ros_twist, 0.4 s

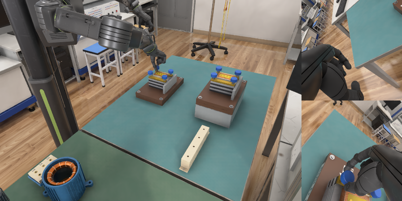R 475 -82 110, 0 0 -100, 77 64 0, 7, tips 6 25 105, 22 52 106, 6 37 59, -8 34 54, -18 34 49. L 454 289 181, 0 0 -100, -93 38 0, 16, tips 14 -20 90, 14 -59 92, 5 -36 62, -8 -34 55, -18 -33 50. Base. Camera 354 -1074 617, 7 81 -58, 99 -11 -3

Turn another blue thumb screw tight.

right_twist: {linear: {x: 0.000, y: 0.000, z: 0.000}, angular: {x: 0.00, y: 0.00, z: 0.00}}
right_gripper: {position: 0.000}
right_thumb: {thumb_x: 0.003, thumb_y: 0.004, thumb_z: -0.003}
right_index: {index_x: -0.002, index_y: 0.000, index_z: 0.001}
right_middle: {middle_x: 0.000, middle_y: 0.000, middle_z: 0.000}
right_ring: {ring_x: 0.000, ring_y: 0.000, ring_z: 0.000}
right_little: {little_x: 0.000, little_y: 0.000, little_z: 0.000}
left_twist: {linear: {x: 0.000, y: 0.000, z: 0.000}, angular: {x: 0.00, y: 0.00, z: 0.00}}
left_gripper: {position: 0.015}
left_thumb: {thumb_x: 0.000, thumb_y: 0.000, thumb_z: 0.000}
left_index: {index_x: 0.000, index_y: 0.000, index_z: 0.000}
left_middle: {middle_x: 0.000, middle_y: 0.000, middle_z: 0.000}
left_ring: {ring_x: 0.000, ring_y: 0.000, ring_z: 0.000}
left_little: {little_x: 0.000, little_y: 0.000, little_z: 0.000}
cmd_vel: {linear: {x: 0.000, y: 0.000}, angular: {z: 0.000}}
